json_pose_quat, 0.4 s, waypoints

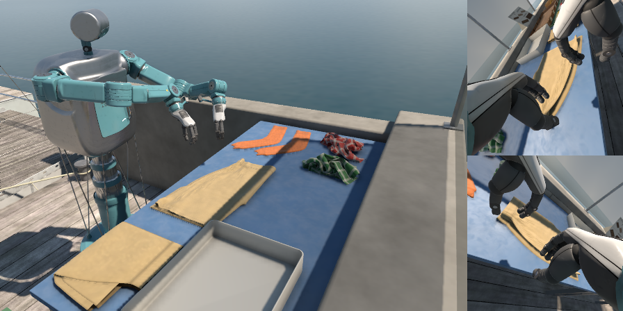R 505 33 143, 0 0 -100, 88 -47 0, 32, tips 15 23 124, 21 70 125, 4 70 125. L 608 121 144, 0 0 -100, -50 87 0, 43, tips 15 -18 125, 21 -76 125, 4 -76 125. Base. Camera 1200 -1150 752, -34 82 -46, 93 37 -3
{"right": {"position": [0.505, 0.033, 0.143], "rotation": [0.000, -0.857, -0.516, -0.001], "gripper": 0.032, "thumb": [0.015, 0.023, 0.124], "index": [0.021, 0.070, 0.125], "middle": [0.004, 0.070, 0.125]}, "left": {"position": [0.608, 0.121, 0.144], "rotation": [0.002, -0.258, 0.966, -0.002], "gripper": 0.043, "thumb": [0.015, -0.018, 0.125], "index": [0.021, -0.076, 0.125], "middle": [0.004, -0.076, 0.125]}, "base": [0.000, 0.000, 0.000]}

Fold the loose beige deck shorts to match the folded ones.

{"right": {"position": [0.506, 0.034, 0.143], "thumb": [0.015, 0.024, 0.124], "index": [0.021, 0.071, 0.125], "middle": [0.004, 0.071, 0.125]}, "left": {"position": [0.609, 0.122, 0.144], "rotation": [0.001, -0.258, 0.966, -0.003], "thumb": [0.015, -0.017, 0.125]}, "base": [0.014, 0.043, -0.062]}
